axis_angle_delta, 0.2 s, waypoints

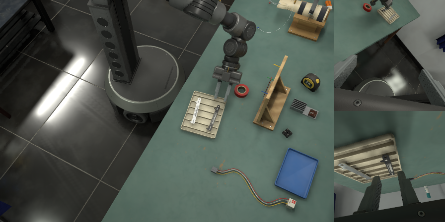R 565 -438 69, -7 -70 -71, 99 -10 0, 30. L 363 154 325, 8 -83 -55, -87 -33 37, 110. Base. Camera 611 -1161 1223, -19 46 -87, 96 28 -6

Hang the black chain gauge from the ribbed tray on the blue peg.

right position: -0.4 -2.1 -0.6; rotation: 0.47 -0.85 -0.25 0.1; gripper: 2.3
left position: 0.0 0.0 0.0
base: -0.1 0.0 0.0
